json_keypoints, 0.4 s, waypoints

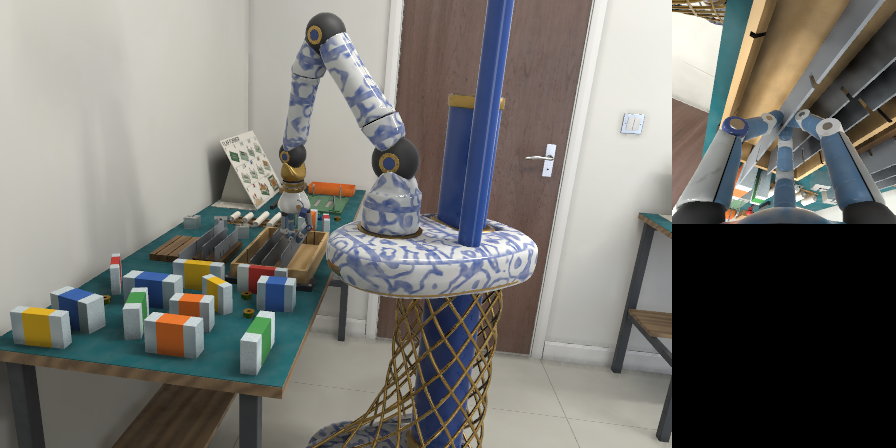R 185 -298 876, -9 -9 -99, 81 -58 -2, 0, tips 0 -9 145, 6 4 145, -4 4 146. Base. Camera 732 1012 1342, -44 -85 -28, -89 45 5
{"arm": {"points": [196.2, -286.6, 995.4, 176.8, -291.9, 876.6, 193.1, -303.6, 876.2], "thumb": [0.0, -8.7, 145.5], "index": [5.8, 4.4, 145.1], "middle": [-4.0, 4.4, 145.8]}, "base": [0.0, 0.0, 0.000]}

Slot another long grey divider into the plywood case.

{"arm": {"points": [194.8, -288.0, 969.7, 169.0, -286.1, 850.9, 201.0, -309.2, 850.2], "thumb": [0.0, 11.4, 133.2], "index": [-16.9, -9.8, 126.5], "middle": [18.7, -11.2, 126.1]}, "base": [-0.1, 0.3, 0.000]}
